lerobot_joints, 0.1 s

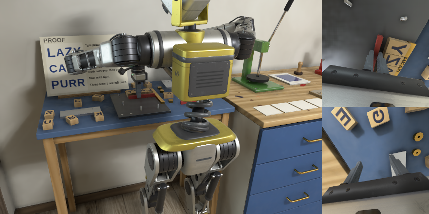R joints 100 41 -111 96 -83 76 -122, 469 -189 77, 0 0 -100, 8 100 0, 74. L joints 69 36 -81 114 73 -93 -14, 375 107 32, 0 0 -100, 100 0 0, 11. Torso joints 426. Base. Camera -779 378 490, 87 -29 -41, -32 -95 1
{"right_j1.pos": 100.3, "right_j2.pos": 40.6, "right_j3.pos": -110.5, "right_j4.pos": 96.0, "right_j5.pos": -83.3, "right_j6.pos": 75.6, "right_j7.pos": -122.4, "right_grip.pos": 67, "left_j1.pos": 69.0, "left_j2.pos": 36.1, "left_j3.pos": -81.5, "left_j4.pos": 113.6, "left_j5.pos": 73.0, "left_j6.pos": -92.8, "left_j7.pos": -14.2, "left_grip.pos": 10, "t1.pos": 425.8, "forward.pos": 0.0, "left.pos": 0.0, "turn_left.pos": 0.0}

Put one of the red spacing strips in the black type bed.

{"right_j1.pos": 100.3, "right_j2.pos": 40.6, "right_j3.pos": -110.5, "right_j4.pos": 96.0, "right_j5.pos": -83.3, "right_j6.pos": 75.5, "right_j7.pos": -122.4, "right_grip.pos": 67, "left_j1.pos": 69.0, "left_j2.pos": 35.9, "left_j3.pos": -81.5, "left_j4.pos": 113.4, "left_j5.pos": 73.0, "left_j6.pos": -92.8, "left_j7.pos": -14.2, "left_grip.pos": 19, "t1.pos": 425.8, "forward.pos": -0.1, "left.pos": 0.0, "turn_left.pos": 0.0}
